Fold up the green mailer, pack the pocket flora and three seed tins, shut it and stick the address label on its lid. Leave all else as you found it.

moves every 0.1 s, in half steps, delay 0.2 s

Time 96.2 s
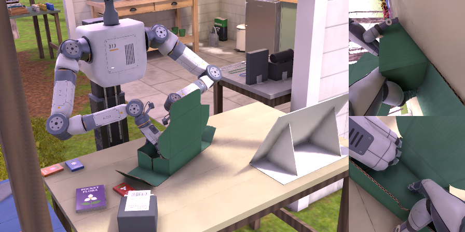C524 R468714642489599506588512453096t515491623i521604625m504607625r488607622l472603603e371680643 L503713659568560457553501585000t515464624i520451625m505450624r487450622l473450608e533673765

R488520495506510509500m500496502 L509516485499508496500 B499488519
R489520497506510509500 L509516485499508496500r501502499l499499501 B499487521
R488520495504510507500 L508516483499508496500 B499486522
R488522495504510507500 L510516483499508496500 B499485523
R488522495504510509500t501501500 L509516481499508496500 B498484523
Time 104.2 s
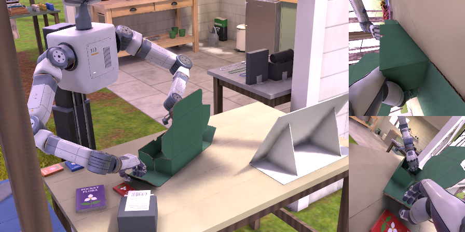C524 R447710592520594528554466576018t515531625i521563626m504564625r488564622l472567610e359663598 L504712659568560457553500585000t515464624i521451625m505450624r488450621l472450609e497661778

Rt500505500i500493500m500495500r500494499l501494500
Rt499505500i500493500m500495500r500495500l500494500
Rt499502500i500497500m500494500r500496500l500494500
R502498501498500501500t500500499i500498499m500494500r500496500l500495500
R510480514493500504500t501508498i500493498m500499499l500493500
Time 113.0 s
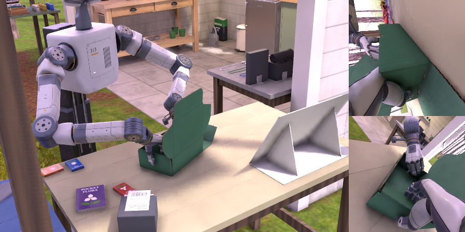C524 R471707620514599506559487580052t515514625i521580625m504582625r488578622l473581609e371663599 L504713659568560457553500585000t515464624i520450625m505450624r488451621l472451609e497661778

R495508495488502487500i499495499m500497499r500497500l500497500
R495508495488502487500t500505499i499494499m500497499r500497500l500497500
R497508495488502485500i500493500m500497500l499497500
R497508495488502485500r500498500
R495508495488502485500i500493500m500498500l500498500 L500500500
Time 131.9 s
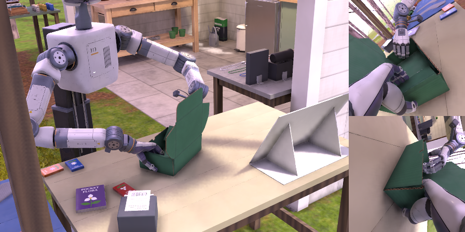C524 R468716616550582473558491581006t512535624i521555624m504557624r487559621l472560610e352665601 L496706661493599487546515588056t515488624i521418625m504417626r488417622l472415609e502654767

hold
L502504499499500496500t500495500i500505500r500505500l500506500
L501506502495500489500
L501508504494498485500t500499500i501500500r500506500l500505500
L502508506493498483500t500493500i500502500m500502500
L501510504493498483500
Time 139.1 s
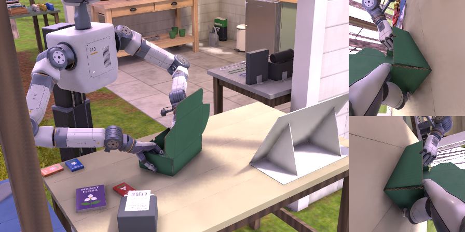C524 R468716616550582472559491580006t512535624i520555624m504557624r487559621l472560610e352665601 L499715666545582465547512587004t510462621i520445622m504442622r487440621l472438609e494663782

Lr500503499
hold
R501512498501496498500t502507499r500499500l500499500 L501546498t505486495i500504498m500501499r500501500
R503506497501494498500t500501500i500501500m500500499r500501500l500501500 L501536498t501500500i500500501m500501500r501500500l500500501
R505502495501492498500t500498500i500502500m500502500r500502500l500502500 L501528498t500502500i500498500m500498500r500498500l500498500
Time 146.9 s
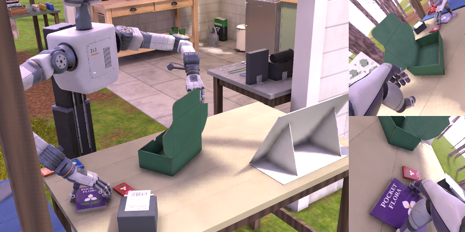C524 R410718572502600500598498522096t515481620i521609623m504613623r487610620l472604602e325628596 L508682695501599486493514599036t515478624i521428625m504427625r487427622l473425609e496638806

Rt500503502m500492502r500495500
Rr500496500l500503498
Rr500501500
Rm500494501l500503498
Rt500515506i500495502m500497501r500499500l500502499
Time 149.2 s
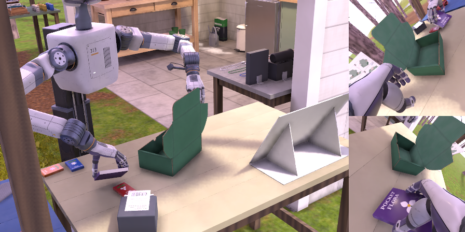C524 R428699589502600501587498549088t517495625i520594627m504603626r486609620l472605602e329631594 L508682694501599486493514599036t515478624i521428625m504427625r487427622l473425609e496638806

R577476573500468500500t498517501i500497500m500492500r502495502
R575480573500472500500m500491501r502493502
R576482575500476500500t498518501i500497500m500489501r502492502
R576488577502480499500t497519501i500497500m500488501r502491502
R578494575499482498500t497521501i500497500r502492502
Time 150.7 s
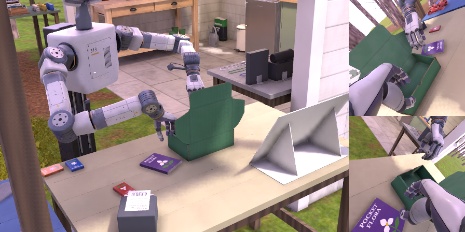C524 R477692637501600501554498584034t515530624i521577626m504580625r488598621l472602604e388659599 L508682695501599486493514599036t515478624i521428625m504427625r487427622l473425609e496638806

Rt500501500r500495500l500498501
Rt500501500i500494500m500495500r500495500
R499500498i500494500m500495500r500495500l500498501
Rt500496500i500494500m500495500r500495500l500498501
Ri500494500m500495500r500495500l500497501
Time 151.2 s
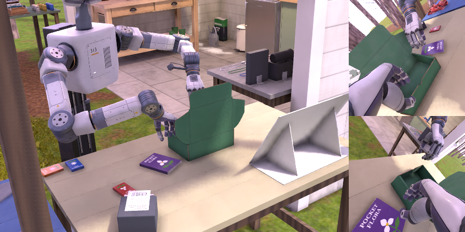C524 R477692637501600501554499584026t515532624i521570626m504574625r488590622l472598606e388659599 L508682695501599486493514599036t515478624i521428625m504427625r487427622l473425609e496638806

Ri500494500m500495500r500495500l500496502
Rt500498500i500494500m500495500r500495500
Rt500498500i500494500m500495500r500495500l500491502
Ri500494500m500495500r500495500
Rt500498500i500494500m500495500r500495500l500493501
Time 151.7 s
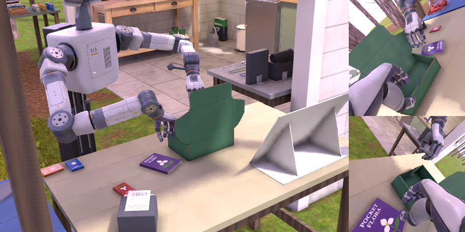C524 R477692637501600501554499584020t515527624i521560626m504565625r488582621l472593608e388659599 L508682695501599486493514599036t515478624i521428625m504427625r487427622l473425609e496638806

Ri500493500m500495500r500495500l500495500
Rm500495500r500495500l500495500
Rm500495500r500495500l500496500
Rm500495500r500495500l500496500
Rm500495500r500495500l500496500
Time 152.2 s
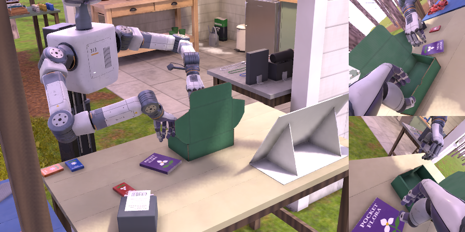C524 R477692637501600501554499584014t515525624i521551626m504557625r488574622l472581609e388659599 L508682695501599486493514599036t515478624i521428625m504427625r487427622l473425609e496638806

Rt500504499i499498499m500499499r500492500l500493500
Rt502519495i499491496m500496498r500482500l500482500
Rt500505500i500501500m500498500r500495500l499489501
Rt500501501r500494500l500494500
Rt499499502r500494500l501493499
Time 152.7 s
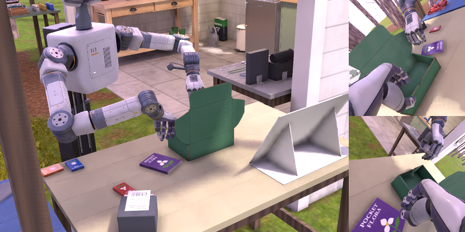C524 R477692637501600501554499584003t515531623i521547624m504553624r488562622l472570610e388659599 L508682695501599486493514599036t515478624i521428625m504427625r487427622l473425609e496638806

Rt500502501r500495500l501492499
Rt500497500i500510500m500508499r500506499l500504500
Rt500484500i500527501m500521500r500521500l500514501
Rt500474500i500536501m500534501r500533500l500525501
Rt500465500i500533501m500535502r500531501l500529497
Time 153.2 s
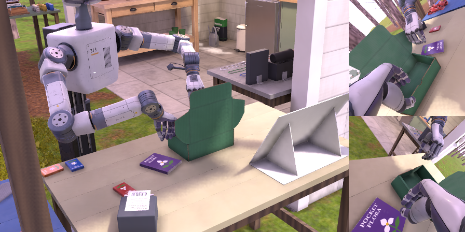C524 R477692637501600501554499584004t515533624i521552625m504552625r488556622l473559609e388659599 L508682695501599486493514599036t515478624i521428625m504427625r487427622l473425609e496638806

Rt500468498i500534496m500539498r500535497l497533490
Rt500468492i500533489m500535490r500535489l499535480
Rt503472487i500533482m500533483r500531485l498528479
Rt501477486i500520487
Rt497486489i500509493
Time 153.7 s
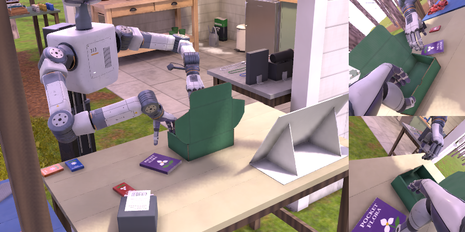C524 R477692637501600501554499584096t515483621i521612620m504613620r487614616l471613596e388659599 L508682695501599486493514599036t515478624i521428625m504427625r487427622l473425609e496638806

Rt498494494i500503497m500503498r500504497l500502498
R492514492t499506504i500494505m500489509r500491508l502492509 L520500507500506500500
R479538476t501512509i500490508 L552500517500514500500
R472554464502502499500t501508506i500497502m500500499r500495504l501496504 L583500526500522500500
R472554464t500513506i500492503m500500498r500498501l501498502 L601500529500526500500
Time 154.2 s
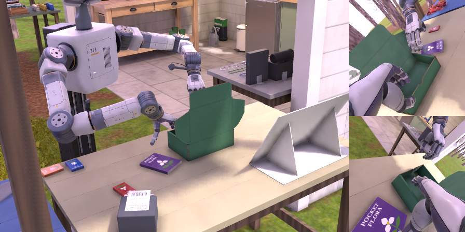C524 R476694636501600501554499584096t515468611i521624612m504623615r487623612l471619591e387659599 L511682696501599486496514599036t515478624i521428625m504427625r487427622l473425609e496638806

R478540473t500499498i500497502m500497502r500499501l500499501 L612500533500530500500
Rt500497498m500497503 L612500535500530500500
Rt500497498m500497503 L612500535500532500500
Rt500505503i500498501r500499500 L610500533502530499500
Rt500516507i500493503m500496502 L601498531501528498500
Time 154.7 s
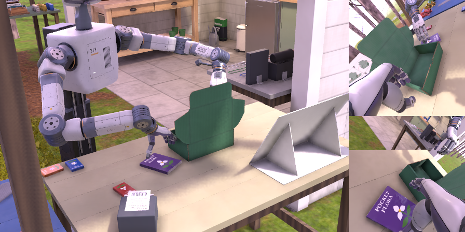C524 R471703630501600502554498584096t515475615i521617617m504619617r488618615l472614595e379662599 L537682704497599486519514597036t515478624i521428625m504427625r487427622l473425609e499639801

Rt500502502i500499501m500499500 L585498525501524498500
Rt500506502i500496502m500497501 L555500519502516499500
R500500500t500492497i500504498m500501500 L525502508
hold
L501500502
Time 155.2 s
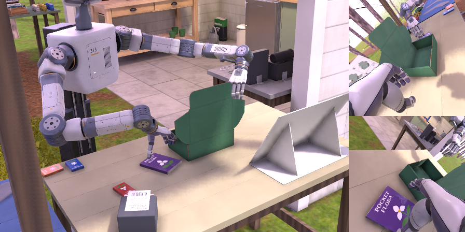C524 R471703630501600502554498584096t515484620i521613620m504615619r488617615l472614595e379662599 L557682710494599487538514591036t515478624i521428625m504427625r487427622l473425609e506639782

Rt500498499i500501500
hold
R500506500
R500530500
R500552500
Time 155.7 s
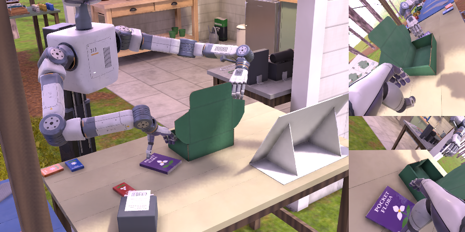C524 R471703630501600502554498584096t515478617i521617618m504617619r488617615l472614595e380662599 L557682710494599488538514591036t515478624i521428625m504427625r487427622l473425609e506638781

R498560501
R500554500
R500546500
R500534500
hold
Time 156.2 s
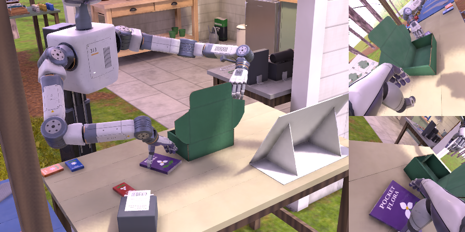C524 R471715630501600502554498584096t515478617i521616618m504617619r488617615l472614595e379666601 L557682710495599488538513591036t515478624i521428625m504427625r487427622l473425609e506638781

R500506500
R500500500
hold
Rt500505503i500494504m500496503r500495503l500495504
hold
Ri500492504m500495503r500496503l500495503
Ri500491504m500494503r500496503l500492505
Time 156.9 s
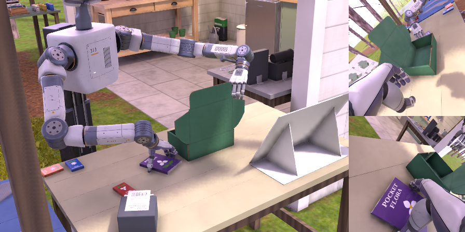C524 R471719630501600502554498584096t515478618i521615619m504616620r488616616l472613596e379667603 L557682710495599488538513591036t515478624i521428625m504427625r487427622l473425609e506638781

Rt500507504m500494503r500496503l500493505
Ri500499500m500494503r500494502l500495503
Rt500507503m500493502r500494501l500496502
Rt500505502m500493502r500494501l500497501
Rm500493501r500494500l500497501
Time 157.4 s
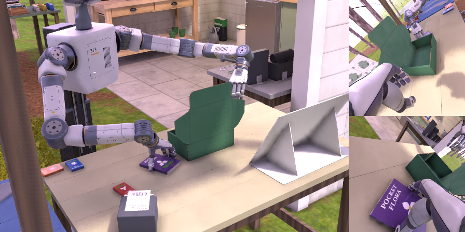C524 R471718630502600502554497584096t515483621i521606624m504611624r488608621l472601604e379667603 L557682710495599488538513591036t515478624i521428625m504427625r487427622l473425609e506638781

Rr500494500
Rr499500500l500505498
Ri500502499r500501501l500496502
Rm500500501l500503499
Rt500513504i500494502m500499500r500498500l500501499
Rt500512504r500499500
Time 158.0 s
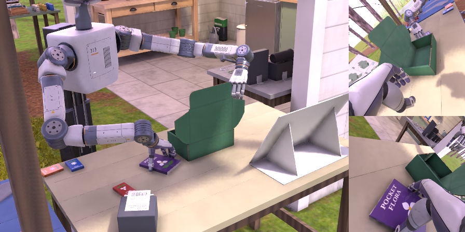C524 R471718630502600502554497584096t515483621i521606624m504608624r487604622l472597606e379667603 L557682710495599488538513591036t515478624i521428625m504427625r487427622l473425609e506638781

Rm500498500
Rr500498501
hold
hold
Rr500499500
hold
hold
R499504498
R499500498
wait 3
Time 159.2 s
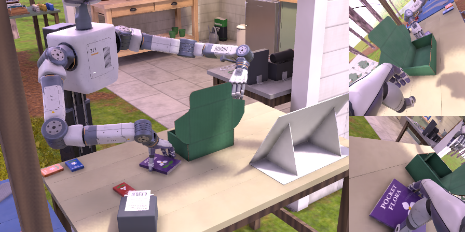C524 R471718630501600502554498584096t515484622i521605624m504607624r487603622l473597606e379667602 L557682710495599488538513591036t515478624i521428625m504427625r487427622l473425609e506638781

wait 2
Rt500505502i500497501l499502499
Rt499500500i500501500r499500500l500501500
Rt500498499i500502499m500502499r500502500l500502499
Rt500496498i500503499m500504498r500503500l500503498
Rr500503500
Ri500504498m500500501r500505498l500504498
Rt500501500i500502499m500499501l499510495
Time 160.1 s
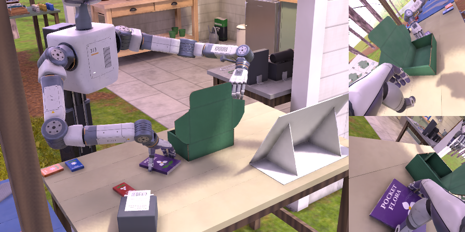C524 R471718630501600502554498584096t515481620i521608623m504609623r487606622l473599605e379667602 L557682710495599488538513591036t515478624i521428625m504427625r487427622l473425609e506638781

Rt500502501i500501499m500500501
Ri500503499m500501500
hold
Rt500501500i500503498
Ri500501499
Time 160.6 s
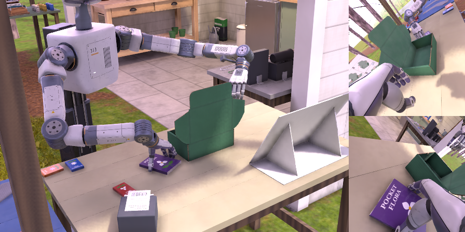C524 R471718630501600502554498584096t515482621i521608623m504610624r487610620l473607600e379667602 L557682710495599488538513591036t515478624i521428625m504427625r487427622l473425609e506638781

Rt500501500
Ri500503498
Ri500506497
R501498496i500507496
Ri500505497
R501498496i500503498l499501499
hold
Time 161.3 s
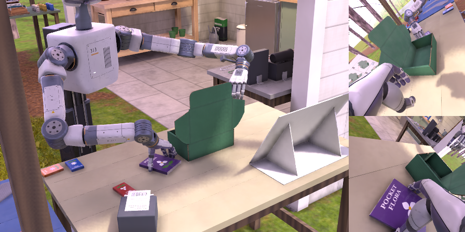C524 R471718630501600502554498584096t515483621i521609623m504610624r487610620l473607600e379667602 L557682710495599488538513591036t515478624i521428625m504427625r487427622l473425609e506638781

hold
Ri501504498
Rt500505503i500498501m500494502r500495502l500495503
Ri500497501
Rt500506502l500495503
Rt501500500m500494500r500494501l500496502
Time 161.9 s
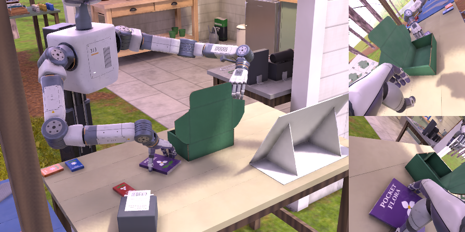C524 R471717629501600502554498584096t515484621i521608623m504609624r487609620l473604602e379667602 L557682710495599488538513591036t515478624i521428625m504427625r487427622l473425609e506638781

Rt500501500i501500500m500499500l499501500
Rt500515504i500493503m500496501r500497500
Rt500532505i500486504m500494501r501498500
Rt500542503i499481504m500490501r501496501
Rt500540503i499481504m500489501r501494501
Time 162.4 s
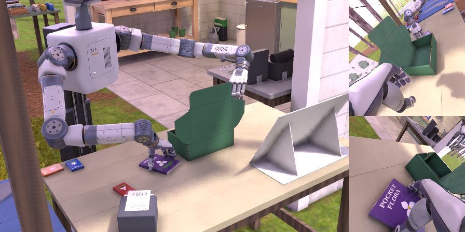C524 R471717629501600502554498584096t516487623i521605624m504604625r487604621l472599605e379667602 L557682710495599488538513591036t515478624i521428625m504427625r487427622l473425609e506638781

Rt500543503i499476505m500484500l500498501
Rt500542503
Rm500485500
Ri499477504r500494501
hold
hold
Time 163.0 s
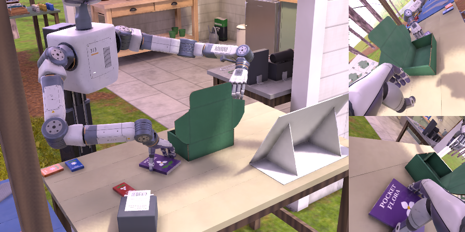C524 R471717629501600502554498584096t515488623i521604625m504603625r487603621l472597606e379667602 L557682710495599488538513591036t515478624i521428625m504427625r487427622l473425609e506638781

hold
R500474500
R496442501
R481418507501510498500
R463414518500518500500
R455416533500526500500
R464424545500530500500e459472480
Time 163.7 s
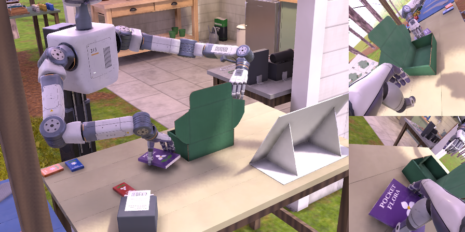C524 R470708630501600502556498583096t515488623i521604625m504603625r487603621l472597606e377664600 L558682710494599488538513591036t515478624i521428625m504427625r487427622l473425609e506638781

R503448557500528500500
R549470568500524500500t499543503i500479504r501494501
R578490570502518501500
R590496565502514499500
R590498561500510500500
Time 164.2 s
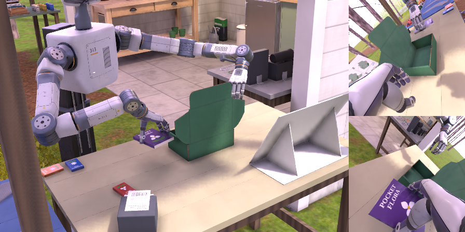C524 R465692640502600501572498569096t515488623i521604625m504603625r487603621l472597606e375660597 L557682710495599488538513591036t515478624i521428625m504427625r487427622l473425609e506638781

R592498559499510498500
R593498554499510498500
R596500549499510498500
R599500546500510500500
R597500541500510500500
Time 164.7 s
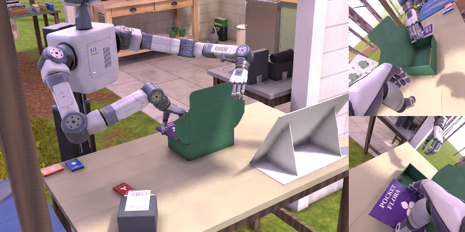C524 R490691657502600502580498559096t515488623i521604625m504603625r487603621l472597606e399664608 L557682710495599488538513591036t515478624i521428625m504427625r487427622l473425609e506638781

R586498535499508498500
R567498526499506498500t499543503m501486500r500493502
R537498515
hold
hold
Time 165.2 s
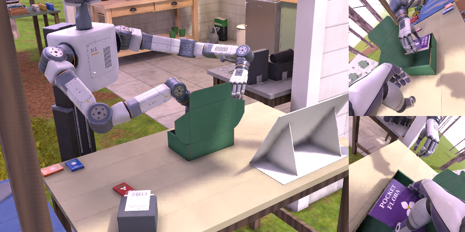C524 R513691667501600502585498553096t515488623i521604625m504603625r487604621l472597606e419661621 L558682710495599488538513591036t515478624i521428625m504427625r487427622l473425609e506638781

R499500498499500498500
R501502498
R505520495
R508540490
R508556490500498500500
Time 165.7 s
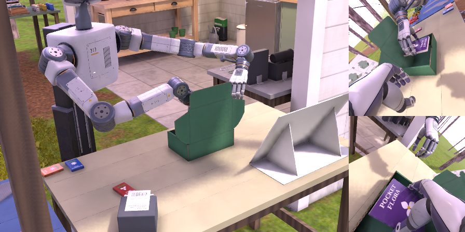C524 R514692667502600501585498553096t515488623i521604625m504603625r487604622l472597606e420661622 L557682710495599488538513591036t515478624i521428625m504427625r487427622l473425609e506638781

R505560495
R501562498
R500560500 L500500500
R502550499
R500538500
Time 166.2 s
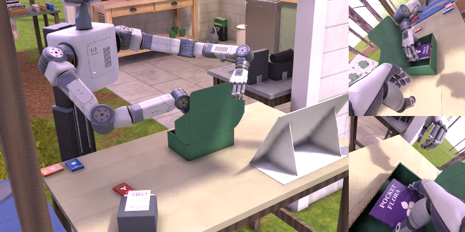C524 R516703666502600501584498554096t515488623i521604625m504603625r487604622l472597606e419665625 L557682710495599488538513591036t515478624i521428625m504427625r487427622l473425609e506638781

R500530500
R500526500
R500516500
hold
hold
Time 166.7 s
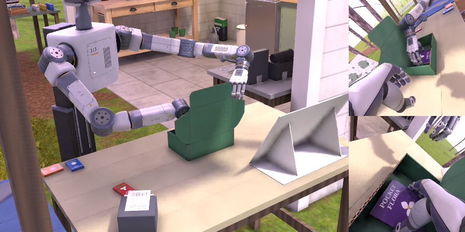C524 R516715666502600501584498554096t515488623i521604625m504603625r487604622l472597606e418669628 L558682710495599488538513591036t515478624i521428625m504427625r487427622l473425609e506638781

R500502500t499521504i500490503m500493501r500497501
Rt500499500i500499500m500499500r500499500
Rt500498499i500501500m500502500r500502500l500502499
Rt500496498i500503499m500504499r500504499l500504498
Rt500495496i500507496m500509496r500509497l500510494
Rt500494496i500509495m500507497l500510494
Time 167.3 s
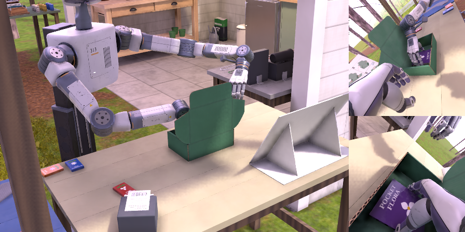C524 R516716666502600501584498554096t514484621i521605624m504605625r487605622l472598606e418669628 L557682710495599488538513591036t515478624i521428625m504427625r487427622l473425609e506638781

Rt500499499i500506496
Rt501502501i500504497l499506496
Ri500502498
Ri500502498
Ri500503498
